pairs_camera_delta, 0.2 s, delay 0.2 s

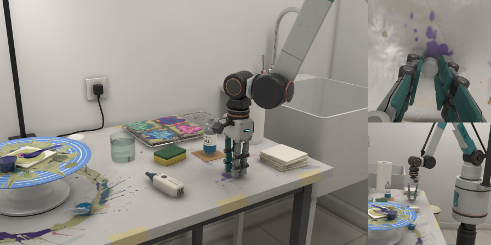R 154 133 1198, 0 95 32, -44 -29 85, 25. Camera 534, 0 -95 -32

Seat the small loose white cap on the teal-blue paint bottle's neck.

position x=-14 y=-60 z=+5 rotation rx=-0.3 ry=-17.1 rz=-5.3 grip=-25
